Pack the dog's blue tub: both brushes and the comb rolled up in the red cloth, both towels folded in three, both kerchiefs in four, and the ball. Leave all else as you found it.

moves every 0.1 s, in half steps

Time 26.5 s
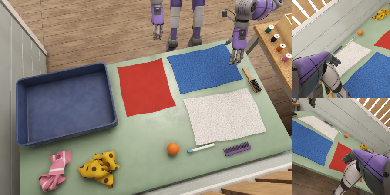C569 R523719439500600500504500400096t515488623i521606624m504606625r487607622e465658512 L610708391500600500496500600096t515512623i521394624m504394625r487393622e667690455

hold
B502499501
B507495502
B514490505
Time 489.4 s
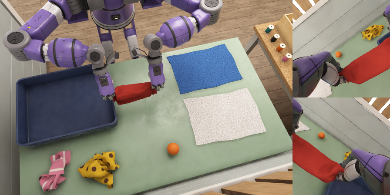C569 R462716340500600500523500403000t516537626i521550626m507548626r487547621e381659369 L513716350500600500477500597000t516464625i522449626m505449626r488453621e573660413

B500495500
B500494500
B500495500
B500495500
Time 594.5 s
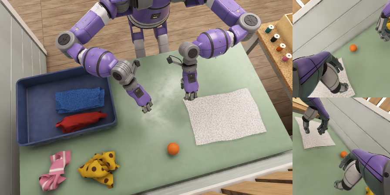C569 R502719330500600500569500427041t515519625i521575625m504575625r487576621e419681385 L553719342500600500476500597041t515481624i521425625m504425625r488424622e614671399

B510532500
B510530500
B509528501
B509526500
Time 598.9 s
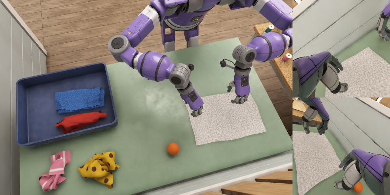C569 R558719325500600500569500428041t515519625i521575625m504575625r487576621e476681380 L609720338500600500476500597041t515481624i521425625m504425625r488424622e672671394

B502505500
B501504500
B501504500
hold
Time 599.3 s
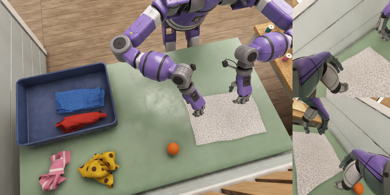C569 R559719325500600500569500428041t515519625i521575625m504575625r487576621e478681380 L610719337500600500476500597041t515481624i521425625m504425625r488424622e674671394

B501502500
hold
hold
hold
hold
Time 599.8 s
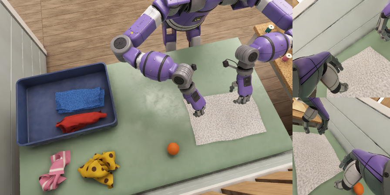C569 R560719325500600500569500428041t515519625i521575625m504575625r487576621e479681380 L611719337500600500476500597041t515481624i521425625m504425625r488424622e674671394

hold
hold
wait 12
R514512464500506500500t500504500i500498500m500498500r500498500 L480510506500504500500t500498500i500502500m500502500r500503500
R527524429500512500500t500506499i500499500m500499500r500496500 L460520512500506500500t500495500i500504500m500504500r500505500
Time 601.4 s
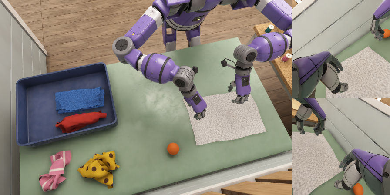C569 R562721320500600500567500426038t515521625i521574625m504574625r487575621e481682378 L608721338500600500478500598039t515480624i521426625m504426625r488426622e673671393

R532532415500514500500t501516497i500493499m500496499r500496500 L453528513500506500500i500504500m500504500
R532532415500516500500t500501500i500499500m501500500 L450528512500508500500t500493500i500503500m500501500
R532534418498516501500t501509498i500494499m500497499 L444530514500508500500t500500501m500501500
R531538421498516501500t500493502i500501501m500499501 L439536513500508500500t500494499i500504500m500502500e458518478
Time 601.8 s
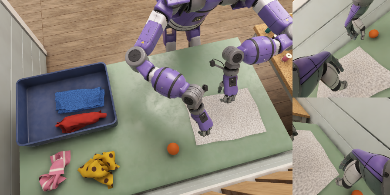C569 R569728302500600501558501418025t516530623i521569625m504572624r487572621e495687369 L596727341500600500483500599031t515475624i521430625m504429625r488429622e666676389

R525544437497516499500t500494501 L432542510500510500500t500502500i501500500m500501500e450520476
R517546457497516499500 L430546507500510500500i500499500e447526478
R510544479497512499500 L430544507500508500500e443528480
R506540491497510499500 L435540500498506501500e446526484
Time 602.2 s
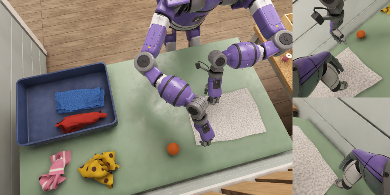C569 R572738294500600500549500413034t515522624i521571626m504571626r487572621e504691365 L582737343500600500490500599031t515476624i521430625m504430625r488429622e655680384

R503538498498508501500 L437540499e445526486
R503536498500508500500 L438540498500504500500e444524489
R502538499500508500500 L440542497500506500500
R502542499500506500500 L443544498498506501500
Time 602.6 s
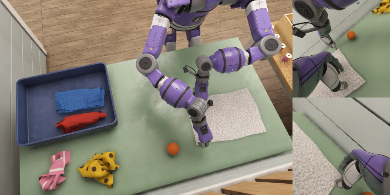C569 R572746293500600500544500410034t515522624i521571626m504571626r487572621e506694366 L568746342501600500493500600031t515476624i521430625m504430625r488429622e642686382

R502538499498504501500e506510501 L457540497
R500538500 L476538500
R500528500499502498500 L490532500
R501524502 L497526499
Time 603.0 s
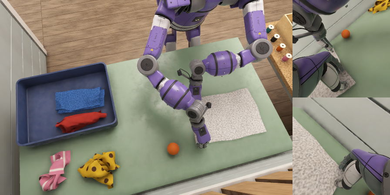C569 R573753293500600500542500409034t515522624i521571626m504571626r487572621e507697366 L563754342500600500494500600031t515476624i521430625m504430625r488429622e636692382

R500520500500500500500 L500520500
R500520500 L500518500
R500512500 L500512500
Rt500501500
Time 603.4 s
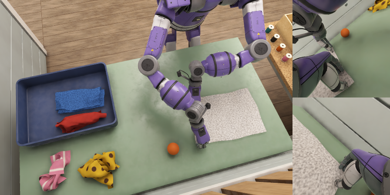C569 R573756293500600500543499410034t515522625i521571626m504571625r487572621e508699367 L563756342500600499494501600031t515476624i521430625m504430625r488429622e635693383

hold
Lm500500501
Li501500500
Ri500501500
Rt500504500i500497500m500497500r500498500 Lt500498500i501502500m500502500r500504500
Rt500506500i500494500m500495500r500495500 Lt500496500i500504500m500505500r500506500
R498508501m500495500 L501506497r500506500
R498508504t500507500i500494500m500495500r500495500 L502506496t500496500i500504500m500505500r500506500
